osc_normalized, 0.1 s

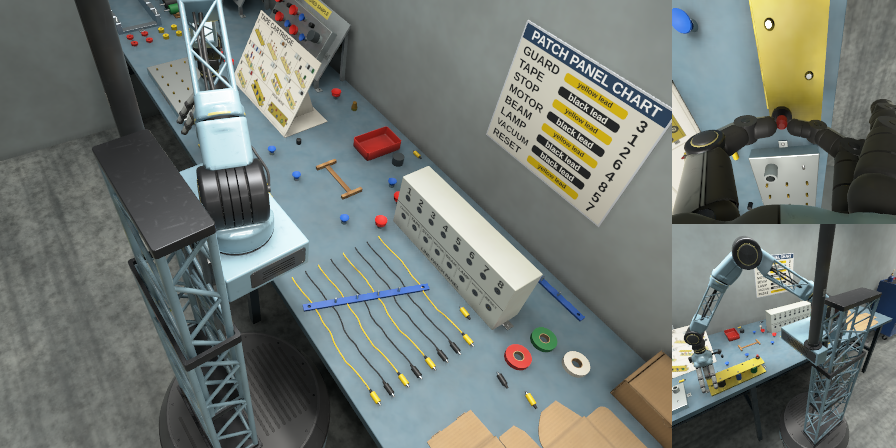R 306 658 107, 0 0 -100, -98 18 0, 12, tips 0 -21 159, 30 115 165, 0 14 160, -30 116 164. Base. Camera -230 -698 1228, 41 51 -76, 82 -58 6

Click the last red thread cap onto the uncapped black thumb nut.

[0.000, 0.000, 0.000, 0.000, 0.000, 0.000, 0.76, 0.000, -0.014, 0.000, 0.000, 0.000, 0.000, 0.000, 0.013, 0.000, 0.000, 0.000, 0.000, 0.000, 0.000, 0.000]
